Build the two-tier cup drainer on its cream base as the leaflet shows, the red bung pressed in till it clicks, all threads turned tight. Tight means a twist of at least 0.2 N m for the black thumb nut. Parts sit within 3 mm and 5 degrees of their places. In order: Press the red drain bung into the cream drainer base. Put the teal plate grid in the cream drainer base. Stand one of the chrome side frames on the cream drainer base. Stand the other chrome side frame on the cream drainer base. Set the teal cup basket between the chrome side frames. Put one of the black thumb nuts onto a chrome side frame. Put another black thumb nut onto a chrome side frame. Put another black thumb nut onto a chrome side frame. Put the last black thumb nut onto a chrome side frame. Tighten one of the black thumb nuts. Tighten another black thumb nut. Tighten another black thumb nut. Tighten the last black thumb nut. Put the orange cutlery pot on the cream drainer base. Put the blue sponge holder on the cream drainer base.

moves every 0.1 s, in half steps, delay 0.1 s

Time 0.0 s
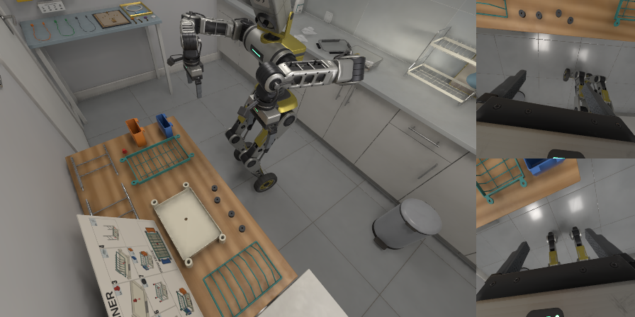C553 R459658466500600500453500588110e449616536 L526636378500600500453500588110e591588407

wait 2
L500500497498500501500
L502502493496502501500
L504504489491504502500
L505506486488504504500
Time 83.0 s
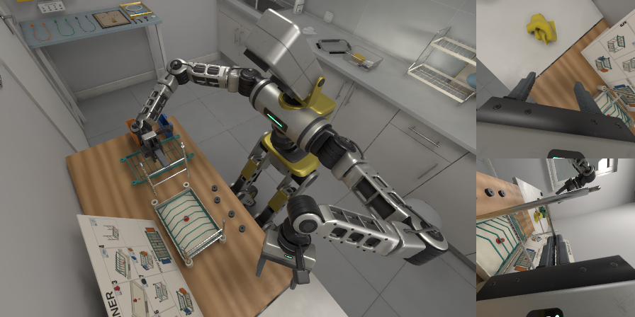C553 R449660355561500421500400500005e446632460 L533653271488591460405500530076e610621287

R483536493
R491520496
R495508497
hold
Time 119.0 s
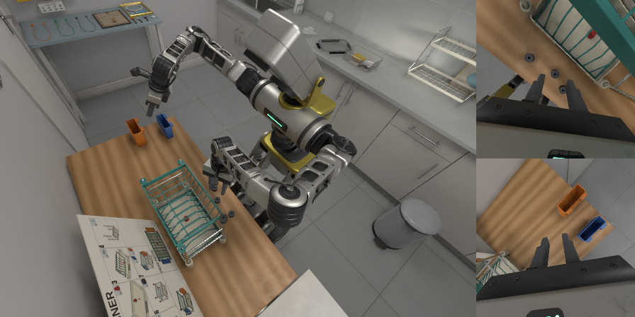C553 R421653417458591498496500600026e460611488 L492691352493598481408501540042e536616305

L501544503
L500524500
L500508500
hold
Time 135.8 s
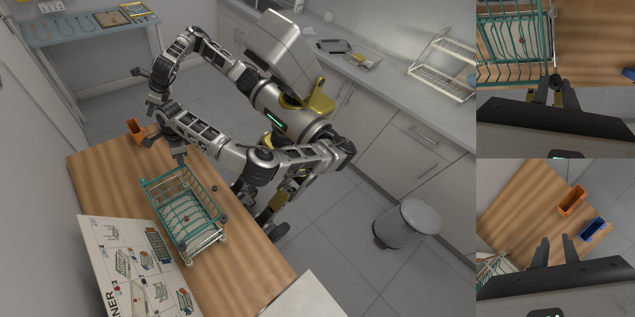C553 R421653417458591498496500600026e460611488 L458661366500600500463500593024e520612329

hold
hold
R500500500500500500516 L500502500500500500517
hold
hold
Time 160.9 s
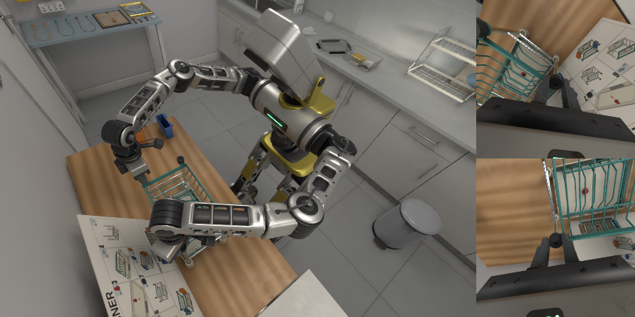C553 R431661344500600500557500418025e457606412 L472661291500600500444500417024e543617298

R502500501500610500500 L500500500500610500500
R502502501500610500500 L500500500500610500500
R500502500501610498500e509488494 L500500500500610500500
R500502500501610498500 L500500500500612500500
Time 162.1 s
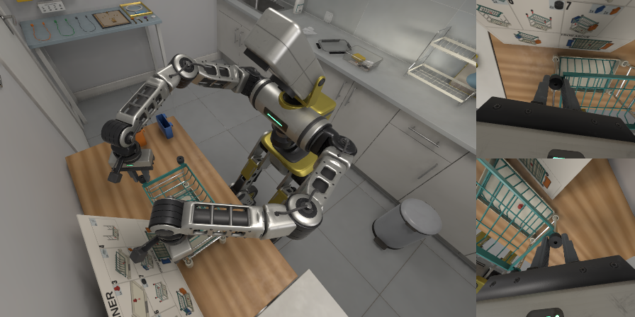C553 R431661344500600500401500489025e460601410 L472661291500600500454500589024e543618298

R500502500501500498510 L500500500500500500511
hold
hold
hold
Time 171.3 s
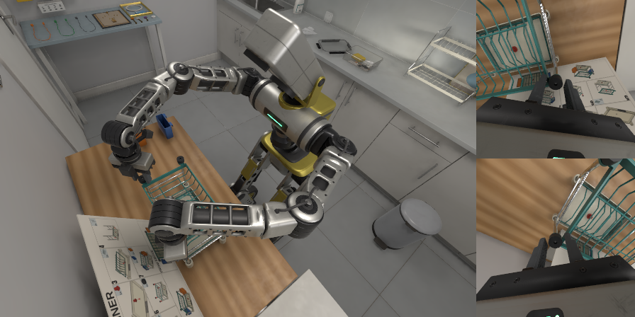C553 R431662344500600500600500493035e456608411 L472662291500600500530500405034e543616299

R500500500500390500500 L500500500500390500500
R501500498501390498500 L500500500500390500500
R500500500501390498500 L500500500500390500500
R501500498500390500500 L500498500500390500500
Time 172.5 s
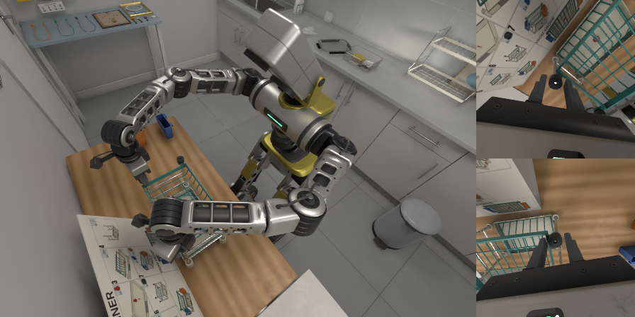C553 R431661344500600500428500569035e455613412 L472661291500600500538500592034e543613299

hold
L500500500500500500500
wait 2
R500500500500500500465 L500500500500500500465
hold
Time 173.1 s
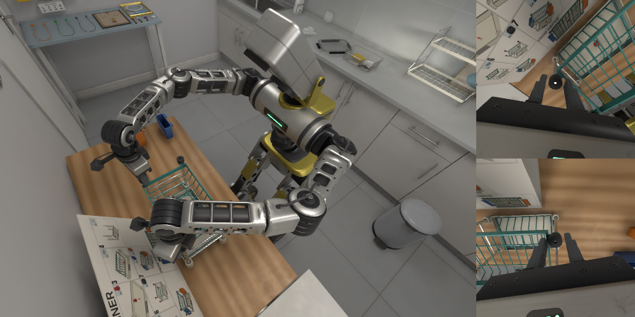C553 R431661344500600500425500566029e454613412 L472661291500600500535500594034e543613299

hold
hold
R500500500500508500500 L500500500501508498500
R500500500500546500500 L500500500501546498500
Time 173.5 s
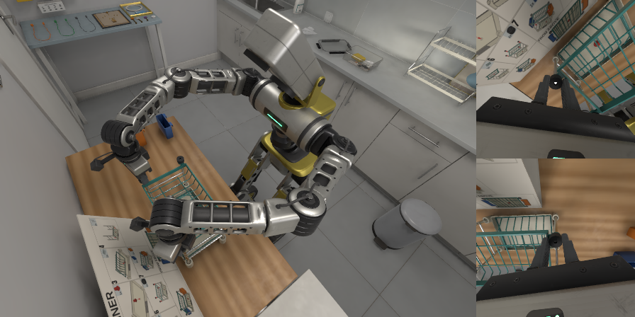C553 R431661344500600500426500567025e454613412 L472661291500600500535500594023e543613299

R500500500500588500500 L502500501500588500500
R500500500500606500500 L502500501500606500500
R500500500502610501500e505488496 L500500500500610500500
R500500500502610501500 L500500500500610500500
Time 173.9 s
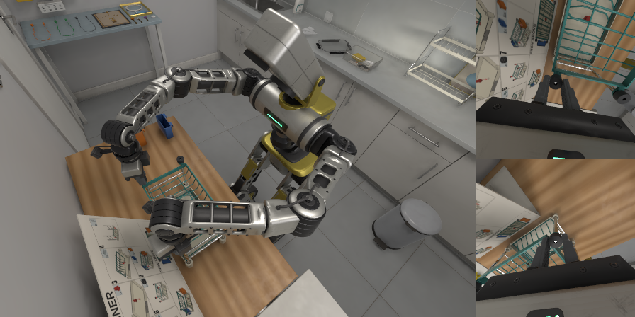C553 R431661344500600500481500598025e455613412 L472661291500600500585500553023e543614299

R500500500500610500500 L500500500500610500500
R499500502500610500500 L500500500500612500500
R500500500500612500500 L500500500500612500500
R500500500502612501500 L500500500500610500500
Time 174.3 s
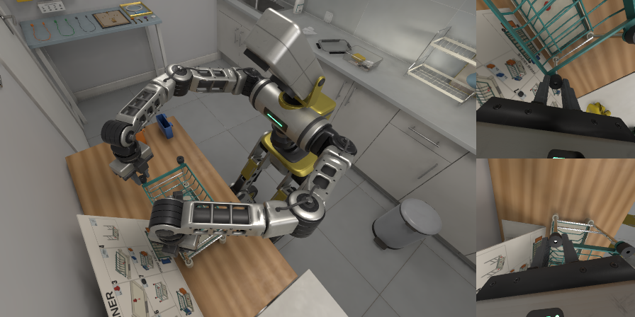C553 R431661344500600500560500580025e455611412 L472661291500600500596500472023e543615299

R500500500502610501500 L500500500500610500500
R502500501500610500500 L502500501500610500500
R502500501500610500500e504488501 L502500501500610500500
R500500500501610498500 L500500500500610500500
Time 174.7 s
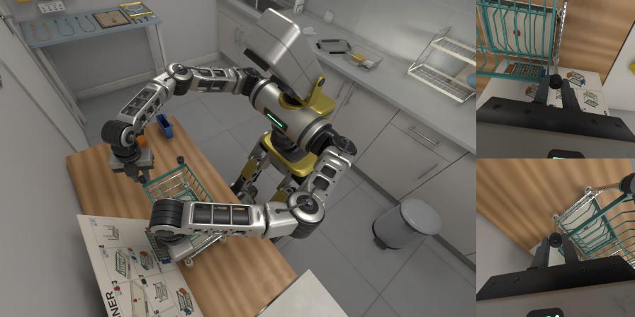C553 R431661344500600500600500508025e456610412 L472661291500600500544500410023e543616299

R500500500501610498500 L500502500500610500500
R502500501500610500500 L500502500500610500500
R502500501500610500500 L502500501500610500500
R502500501500610500500 L500500500500610500500
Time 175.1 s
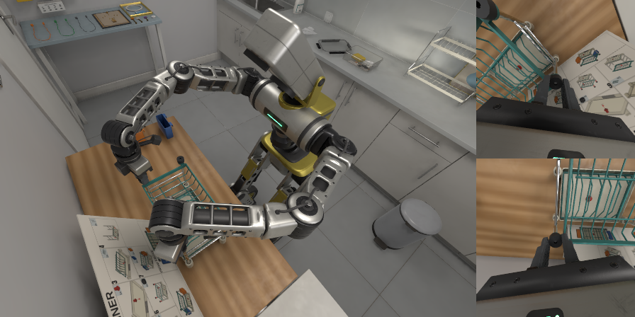C553 R431661344500600500573500432025e456608412 L472661291500600500463500407023e543617298

R502500501500610500500e505488496 L500502500500612500500
R500502500501610498500 L500500500500612500500
R500502500501610498500 L500500500500610500500
R502500501500610500500 L500500500500610500500e502494501
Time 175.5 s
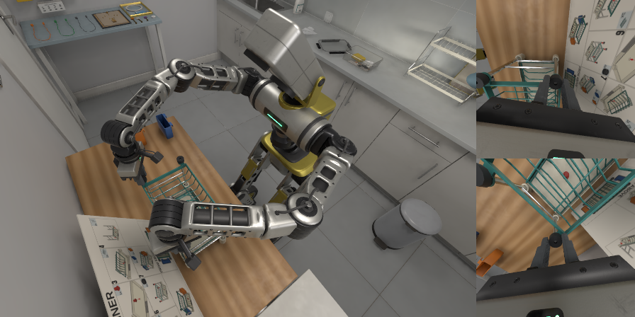C553 R431661344500600500498500400025e458606411 L472661291500600500406500466023e543618298

R502500501500610500500 L500500500500610500500
R503500499500610500500 L500500500500610500500
R501502498502612501500 L500500500500610500500
R500502500500612500500e508486491 L500500500500610500500
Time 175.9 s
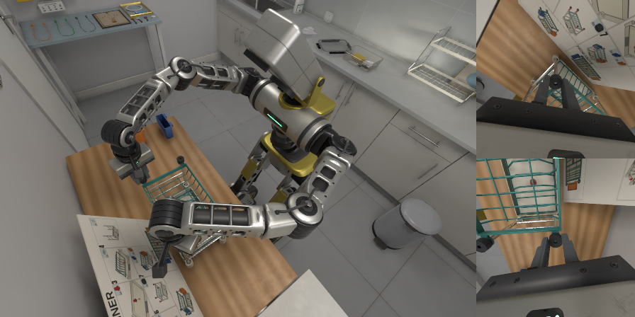C553 R431661344500600500424500434025e458604411 L472661291500600500412500547023e543617299

R500500500500602500500 L500500500500602500500
R500500500500562500500 L500500500500564500500
R500500500500522500500 L500500500500524500500
hold
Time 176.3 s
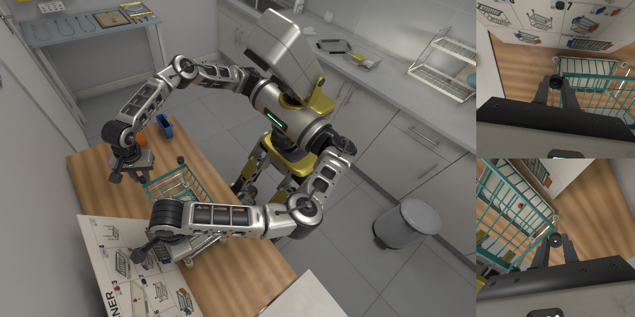C553 R431662344500600500401500488025e460601410 L472661291500600500453500588023e543618298

hold
R500500500500500500510 L500500500500500500512
hold
hold
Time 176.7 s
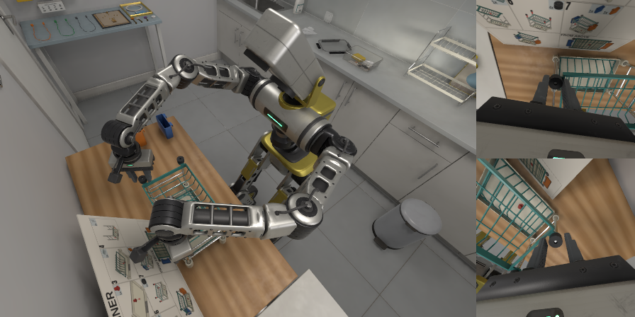C553 R431662344500600500401500489035e460601410 L472661291500600500454500589035e543618298

hold
R500500500500492500500 L500500500500492500500
R500500500500454500500 L500500500500452500500
R500500500501416498500 L500500500500412500500
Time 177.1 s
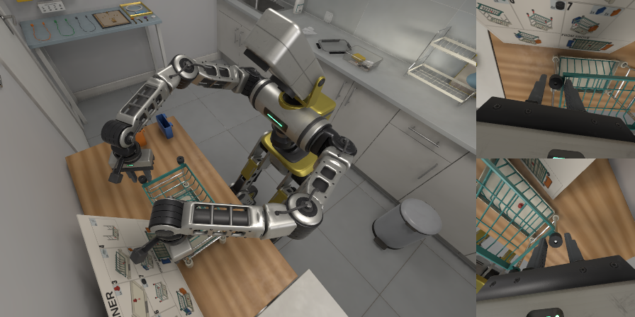C553 R431661344500600500403500474035e460602410 L472661291500600500441500581035e543618298

R499500502501398498500 L500500500500394500500
R500500500500394500500 L500500500500390500500
R500500500500392500500 L500500500500390500500
R500500500500394500500 L500500500500390500500
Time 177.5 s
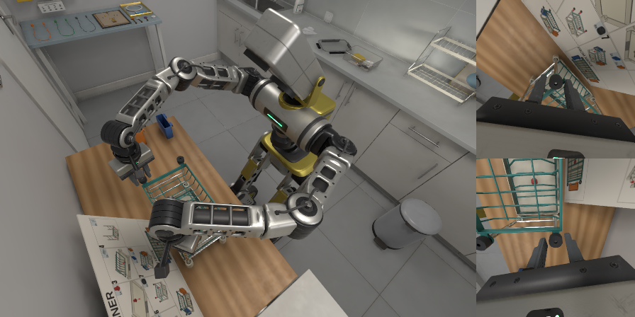C553 R431661344500600501442501419035e459604410 L472661291500600500402500522035e543618298

R500500500498394499500 L500500500500390500500
R500500500498392499500 L500500500500390500500
R500500500500394500500 L500500500500390500500
R500500500500394500500 L500500500500390500500
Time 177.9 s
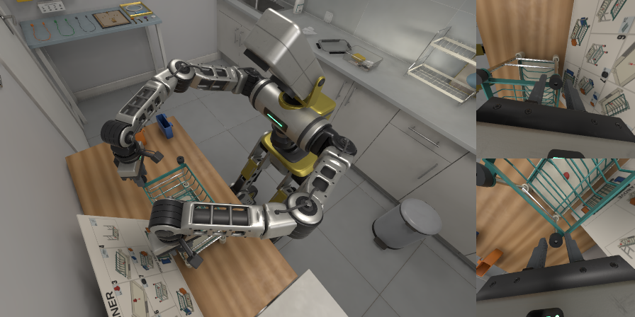C553 R431661344500600500519500402035e457606411 L472662291500600500418500442035e543617299

R500500500500394500500e499502502 L500500500500388500500
R500500500500394500500 L500500500500388500500
R500500500500392500500 L500500500500390500500
R500500500500394500500 L500500500500390500500
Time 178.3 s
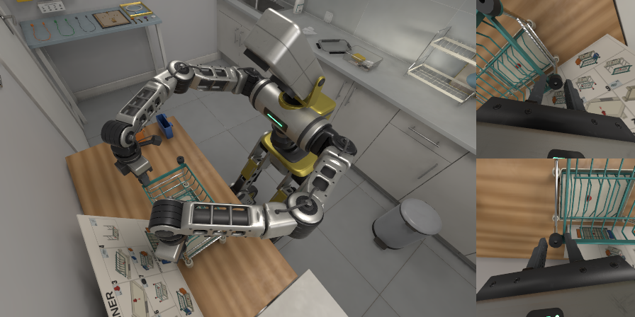C553 R431661344500600500584500446035e457607411 L472661291500600500489500401035e543617299

R500500500500394500500 L500500500500390500500e502490501
R500500500500394500500 L500500500500390500500
R500500500501394498500 L500498500500390500500
R500500500501392498500 L500498500500390500500
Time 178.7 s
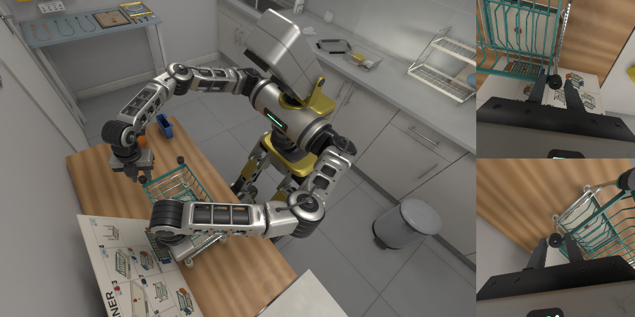C553 R431661344500600500597500524035e456609412 L472661291500600500566501425035e543615299

R500500500498392499500 L500500500500390500500
R500500500498394499500 L500500500500390500500
R500500500500394500500e499500497 L500500500501390498500
R500500500500394500500 L500500500501390498500
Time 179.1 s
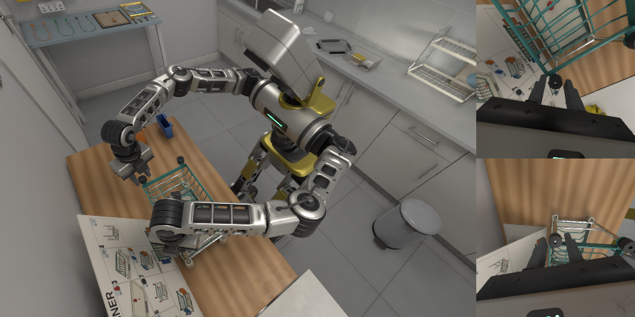C553 R431661344500600500540500591035e455611412 L472661291500600500600500509035e543614299

R500500500500394500500 L500500500498390499500
R500500500500394500500 L500500500498390499500
R500500500500394500500 L500500500500390500500
R500500500501400498500 L500500500502398501500
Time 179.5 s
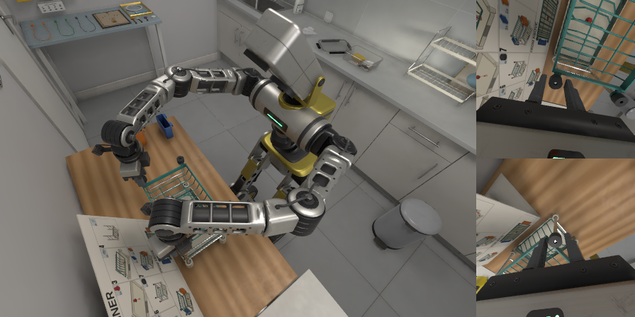C553 R431661344500600500471500596035e455612412 L472661291500600500568500574035e543614299

R500500500501438498500 L500500500500436500500
R500500500500478500500 L500500500500478500500
hold
L500500500500500500500
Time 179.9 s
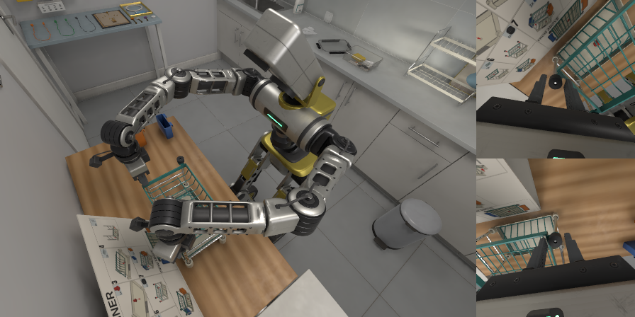C553 R431661344500600500437500578035e455613412 L472661291500600500535500594035e543613299

hold
R500500500500500500465 L500500500500500500465
hold
hold
hold
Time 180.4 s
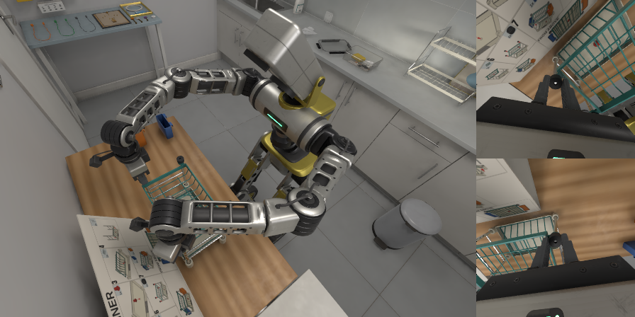C553 R431661344500600500438500578023e455613412 L472661291500600500534500594023e543613299

R500500500500508500500 L502500501500508500500
R500500500500546500500 L502500501500546500500
R500500500500586500500 L500500500500586500500
R500500500500602500500 L500500500500602500500
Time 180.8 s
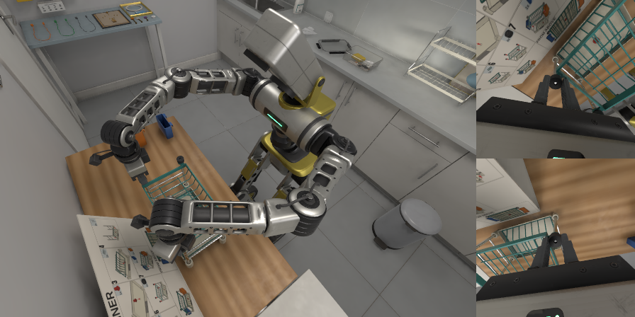C553 R431661344500600500450500587023e455613412 L472661291500600500548500588023e543613299

R500500500502606501500e506488499 L500500500500606500500
R500500500502608501500 L500500500500608500500
R500500500502606501500 L500500500500606500500
R500500500500606500500 L500500500500606500500
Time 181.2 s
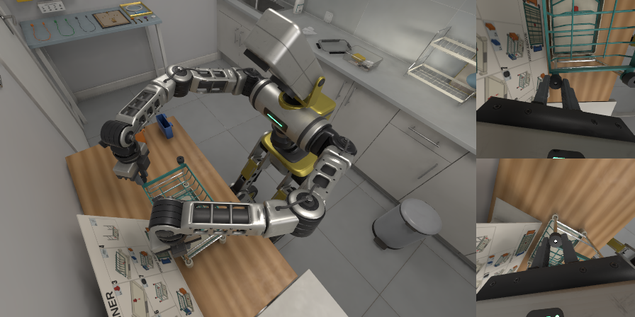C553 R431661344501600501527499596023e455611412 L472661291500600500596500527023e543615299

R500500500500608500500 L500500500500608500500
R500500500502608501500 L500500500500608500500
R500500500502606501500 L500500500500606500500
R502500501502606501500 L500500500500606500500
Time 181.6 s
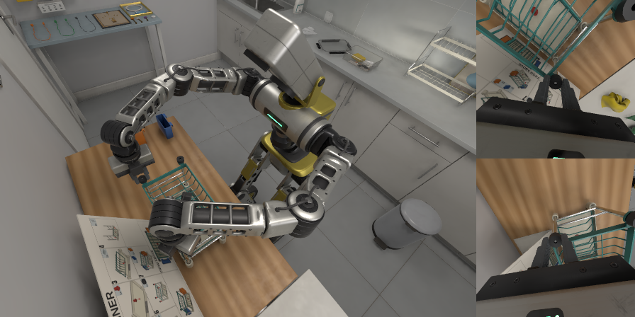C553 R431661344500600500588500547023e456610412 L472661291500600500586500449023e543616299

R502500501500606500500 L500500500500606500500
R502500501500606500500e504488498 L500500500500606500500
R500500500500608500500 L500500500500608500500
R500502500500608500500 L500500500500608500500
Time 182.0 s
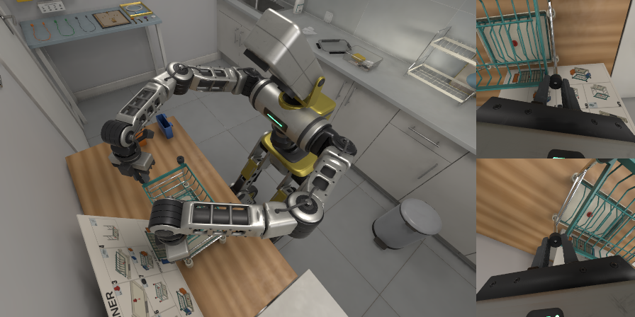C553 R431661344500600500595500469023e456608412 L472661291500600500523500403023e543616299

R502500501500600500500 L500500500500600500500
R502500501500562500500 L500500500500562500500
L500500500500522500500
hold
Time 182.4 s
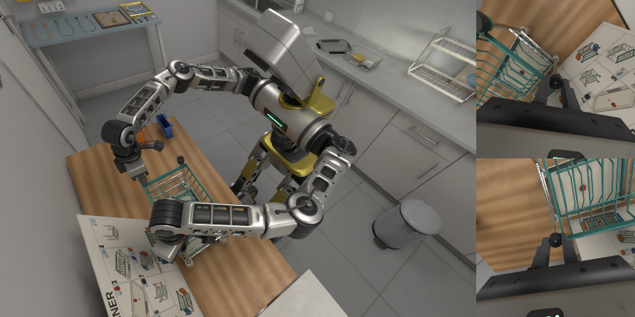C553 R431661344500600500555500416023e457607412 L472661291500600500457500410023e543617299

hold
R500500500501522498500 L500500500500522500500
R500500500501544498500 L500500500500544500500
R500500500500552500500 L502500501500550500500
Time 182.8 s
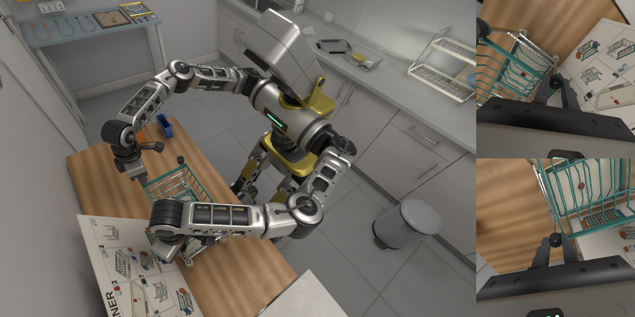C553 R431661344500600500548500412023e457607411 L472661291500600500450500413023e543617299

R500500500500552500500 L502500501500552500500
R500500500502552501500 L500500500500552500500
R500500500502552501500 L500500500500552500500
R500500500500554500500 L502500501500554500500
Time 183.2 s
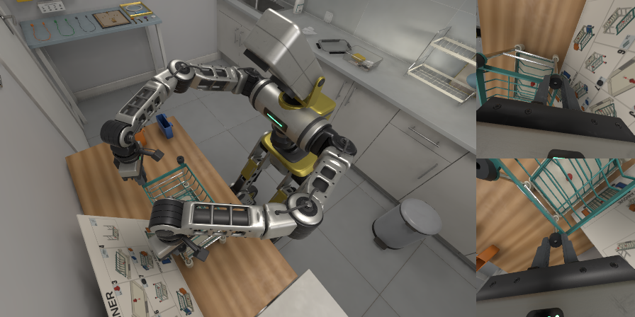C553 R431661344500600500512500401023e457606411 L472661291500600500422500438023e543618298

R500500500500554500500e506488499 L502500501500556500500
R500500500500554500500 L502500501500556500500
R500500500502552501500 L502500501500552500500
R500500500500534500500 L502500501500534500500
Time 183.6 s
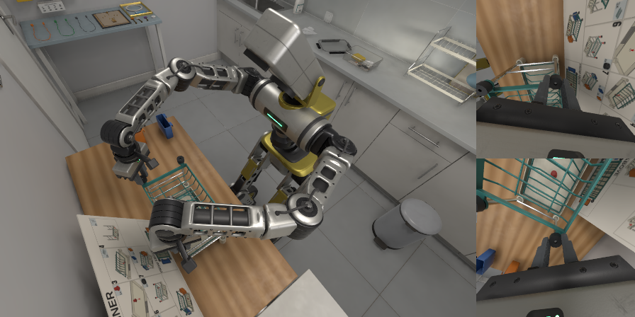C553 R431661344501600500474500403023e458605411 L472661291499600500404499472023e543618298

R500500500500516500500
hold
L501500503501506498500
hold
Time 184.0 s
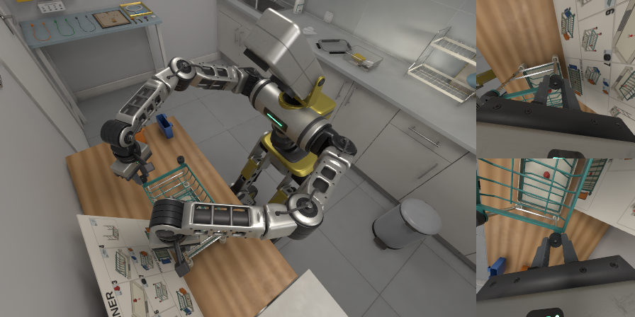C553 R431661344501600501462501408023e458604411 L472661291499600500401499484023e543618298

hold
R501500498500528500500 L502500501500528500500
R501500498499546502500 L502500501500548500500
R499500497499536502500 L502500501501536498500
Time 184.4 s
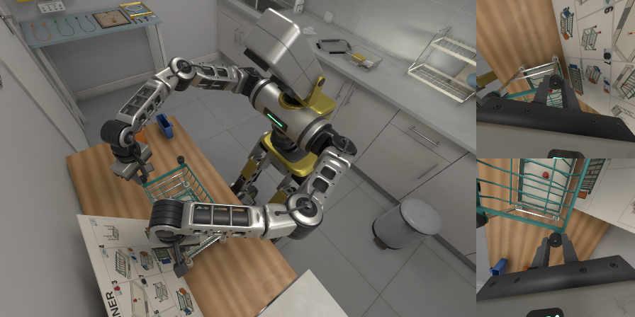C553 R431661344501600501455501410024e458604411 L471661291499600500400499491024e543618298

R498500499500516500500
hold
L502500501500504500500
hold
hold
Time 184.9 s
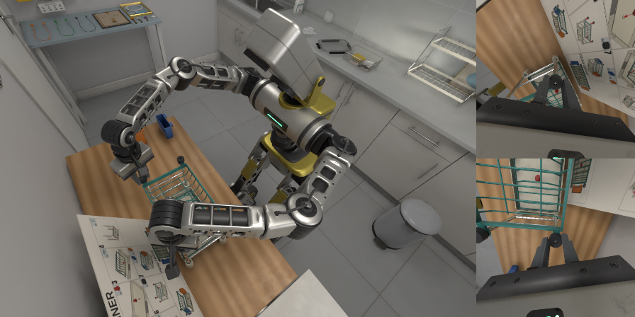C553 R431661344500600500443500418024e458604411 L471661291500600500400500506024e543618298

R499500497500504500512 L502500501500502500511
hold
L502500501
hold
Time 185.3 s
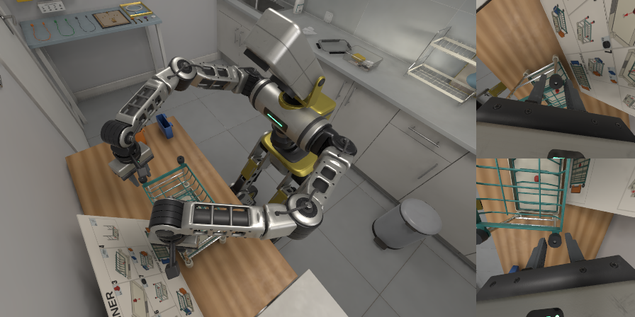C553 R431661344500600500442500419036e459604410 L472661291500600500400500507035e543618298

R501500503
R501492503 L500494500
R500482500500498500500 L500484500
R502470501500490500500 L502472501500494500500
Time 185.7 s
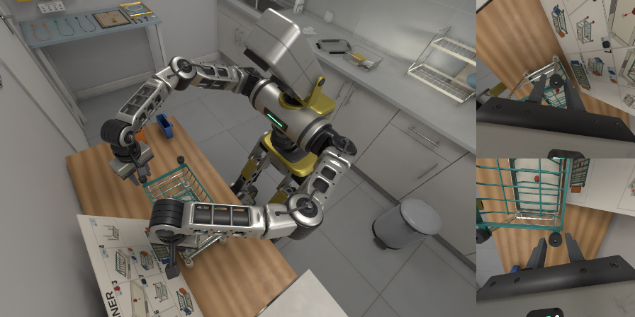C553 R431660344500600500442500419036e459603411 L472660291500600500400500507035e543618298

R505462503500478500500 L505462503500484500500
R508460506500460500500 L507460507500466500500
R509466508500444500500 L511466509500450500500e507478500
R512480511500428500500 L515478510500436500500e513482494
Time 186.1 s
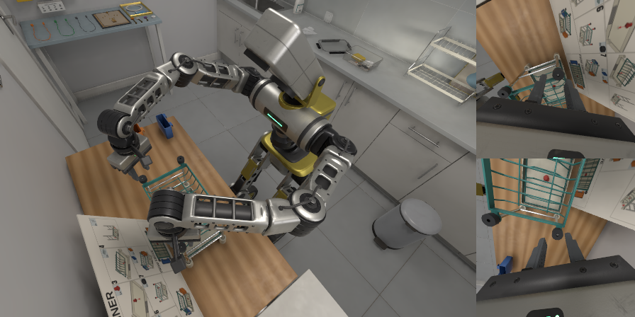C553 R432652345500600500462500408036e460601411 L473653292499600500401499489035e543614299

R517492511500418500500 L520490513501426498500e521488490
R518496512500412500500 L520496513500420500500
R517498514500410500500 L520498513500418500500
R517500514501410498500 L521498516500418500500
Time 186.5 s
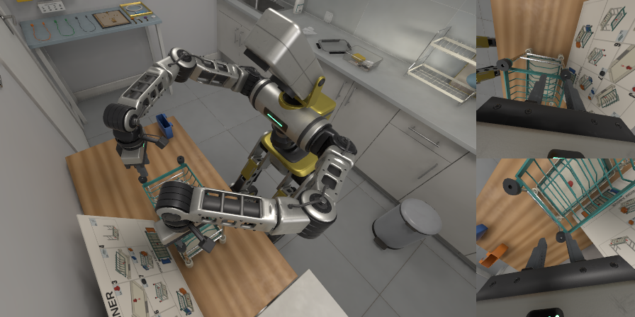C553 R436650348500600500524500403036e458599416 L477650295500600500422500437035e547611297

R516500513501410498500 L521498516500418500500
R516500513500410500500 L519498515500418500500
R517500514500410500500 L519500515502418501500
R517498514501410498500 L519500515502418501500
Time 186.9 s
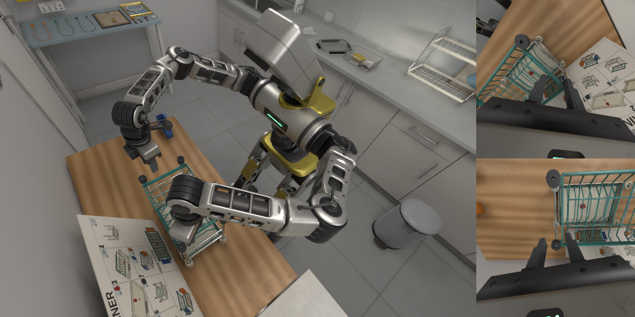C553 R439650351500600500580501440036e456600420 L481650298500600500474499404035e552610295

R518498512499410497500e493500517 L520498513501418498500
R518500512498408499500 L520498513501416498500
R517500514500408500500 L521498516500416500500
R517500514500408500500 L521500516500418500500e519486496
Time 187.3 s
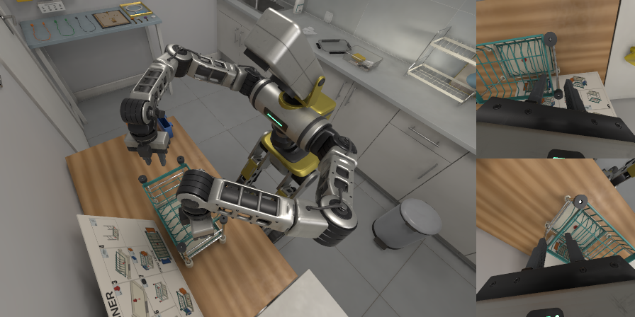C553 R443650354500600500600500505036e454600424 L486650301500600500536500407035e556609293

R517500514501408498500 L519500515500418500500
R517498514500408500500 L519498515500418500500
R518498512500408500500 L520498513500418500500
R517500514501408498500 L522500514500418500500
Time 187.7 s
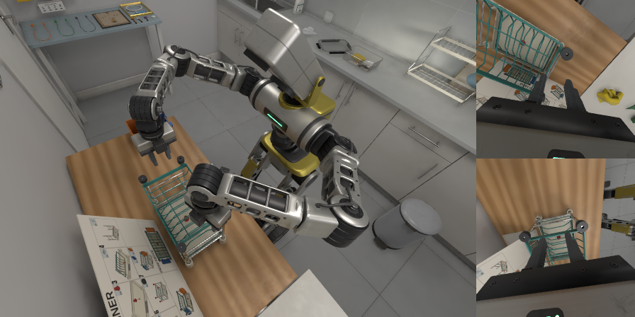C553 R447650357500600500573500569036e452603428 L490650305499600500584500445035e560607292

R516502513501410498500e495506511 L521500516503418499500
R516500513500410500500e497502512 L519500515503418499500
R517498514500410500500e495506511 L519500515500418500500
R518500512500410500500e494510513 L519502515500418500500
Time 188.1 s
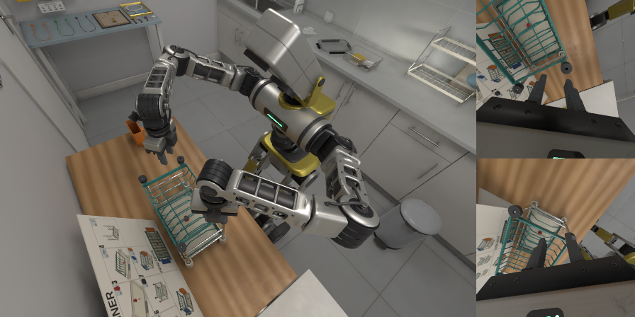C553 R451650360500600500512500599036e451604431 L495650308499600500600500504035e564605291

R516500513500410500500e495508511 L519504515500420500500
R516500513501410498500e495510511 L518510512501430498500
R518502512501410498500e494510508 L515514510500442500500
R518502512500410500500 L510516507500458500500
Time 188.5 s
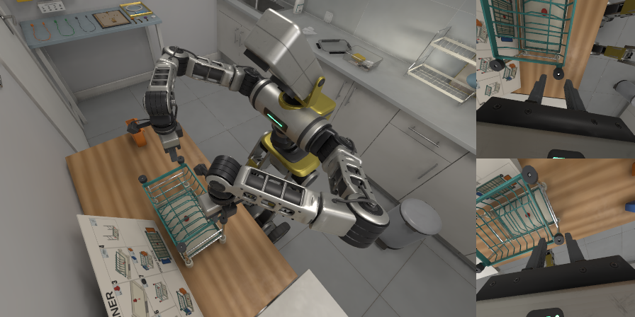C553 R455650362500600500446500584036e449606433 L499651311499600500582501557035e567603291

R516504513500414500500 L507514504500476500500
R514510512501422498500 L502510504501490498500
R511516509500434500500 L500504500
R508516506500454500500 L498500499500500500500
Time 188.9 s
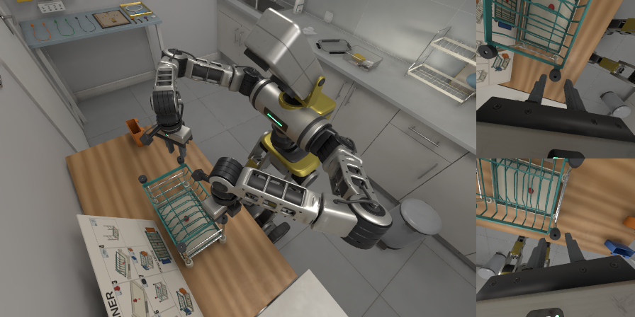C553 R458651365500600500407500537036e448609435 L500654312500600500572500570035e569603290

R507514504500472500500
R503508502500486500500
R500504500
hold
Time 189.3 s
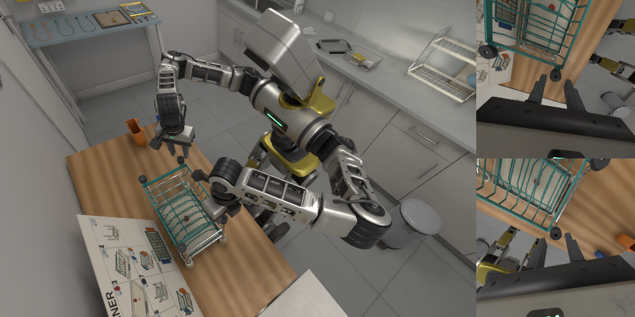C553 R459654366500600500402500519036e447611436 L500654312500600500572500570035e569603290

hold
R500506500 L502506501500500500503
R500512500 L500512500
R500518500 L500520500
R500522500 L500524500
